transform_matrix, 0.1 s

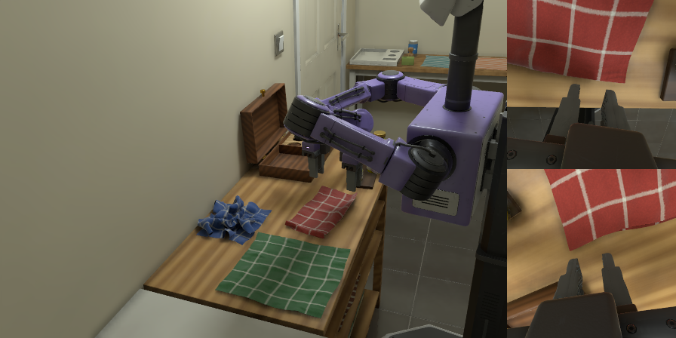R 474 -58 880, -2 0 -100, 13 99 0, 26. L 333 -32 876, 2 0 -100, -3 -100 0, 28. Base. Camera -167 1277 1642, 50 -74 -45, -85 -53 -7
right matrix: -0.991 0.129 -0.023 0.474 0.129 0.992 -0.002 -0.058 0.022 -0.005 -1.000 0.880; gripper: 0.026
left matrix: 0.999 -0.029 0.025 0.333 -0.029 -1.000 0.002 -0.032 0.025 -0.003 -1.000 0.876; gripper: 0.028
base: 0.000 0.000 0.000

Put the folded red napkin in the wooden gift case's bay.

right matrix: -0.998 -0.054 -0.031 0.482 -0.054 0.999 -0.007 -0.057 0.031 -0.005 -0.999 0.875
left matrix: 0.996 0.081 0.032 0.335 0.081 -0.997 0.006 -0.063 0.033 -0.003 -0.999 0.873
